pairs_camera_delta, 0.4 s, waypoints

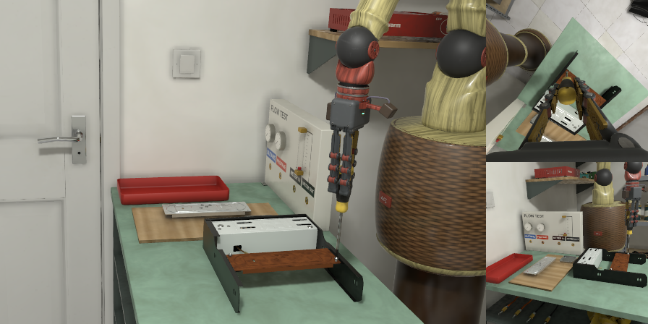R 210 42 1287, -5 96 28, -55 20 -81, 31. Camera 620, 5 -96 -27

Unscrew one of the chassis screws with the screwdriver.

position x=+1 y=+9 z=+3 rotation rx=-1.7 ry=+27.2 rz=+8.2 grip=-9
